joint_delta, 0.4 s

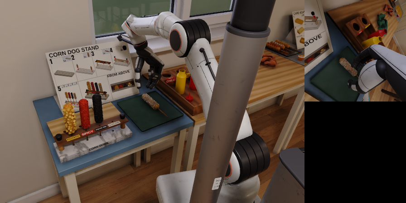R joints -14 45 63 -49 95 49, 707 115 124, -33 20 -92, 40 -85 -33, 46, tips 21 33 177, 34 100 178, 9 100 178, -14 57 94, -30 56 85. Torso joints 468. Base. Camera -327 345 749, 80 -21 -56, -23 -97 4

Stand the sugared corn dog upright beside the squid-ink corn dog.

R452464654369328857501t500501500m499500500r500500500l500500500 B500500500
